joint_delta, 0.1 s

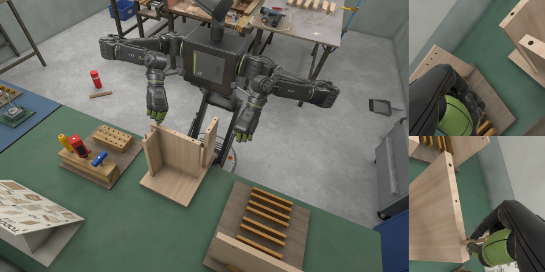R joints 103 31 -81 108 74 -76 28, 492 -38 1119, 21 -18 -96, 69 72 2, 0, tips 16 38 124, 16 56 126, 7 45 63, -10 43 56, -22 41 51. L joints 109 76 -86 131 79 -81 44, 404 280 1088, 1 9 -100, -98 17 0, 0, tips 21 -44 81, 18 -47 124, 6 -43 74, -9 -40 66, -22 -39 60. Torso joints 417. Base. Camera 990 355 1778, -60 -23 -77, -42 91 6

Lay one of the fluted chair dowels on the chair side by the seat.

R495501497502496503502500t502511496i502489496m500499500r500500501l501500501 L500499500499500500500500t500500500i500500500m501500500r500500500l500500500 B500500500
